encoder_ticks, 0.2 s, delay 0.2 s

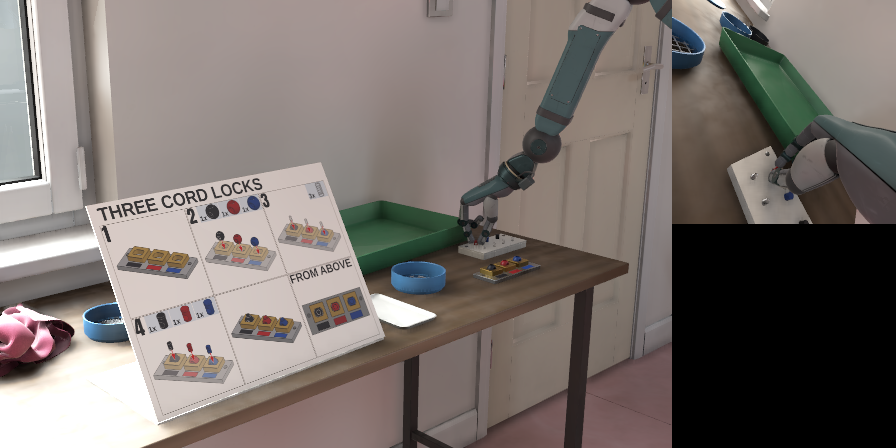R joints 12 46 114 -19 0, 600 -94 30, 3 0 -100, 98 -20 3, 0, tips 15 37 125, 16 57 125, 6 45 79. Torso joints 605. Base. Camera 551 1752 563, 18 -95 -27, -98 -18 0
2179,2576,3342,1831,2051,0,15,37,125,16,57,125,6,45,79,605,0,0,2048

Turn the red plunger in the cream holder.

2179,2576,3342,1830,2051,0,15,40,124,17,54,124,6,45,79,605,0,0,2048
